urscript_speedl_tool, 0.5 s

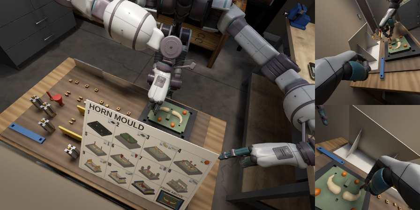R 68 578 374, -2 100 -5, -38 -5 -92, 0, tips 21 48 153, 24 70 155, 9 55 79. L 372 540 148, -14 99 0, 98 14 10, 0, tips 44 -96 117, 40 -136 150, 8 -50 80. Base. Camera 1494, 11 82 56, 99 -13 0

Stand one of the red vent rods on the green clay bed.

speedl(in_tool([0.000, -0.001, 0.024, 0.00, 0.00, 0.00]), a=5) # right
rq_move(255) # right
set_thumb([0.000, 0.000, 0.000]) # right
set_index([0.000, 0.000, 0.000]) # right
set_middle([0.000, 0.000, 0.000]) # right
speedl(in_tool([0.000, 0.000, 0.000, 0.00, 0.00, 0.00]), a=5) # left
rq_move(255) # left
set_thumb([0.000, 0.000, 0.000]) # left
set_index([0.000, 0.000, 0.000]) # left
set_middle([0.000, 0.000, 0.000]) # left
set_base([0.000, 0.000, 0.000])
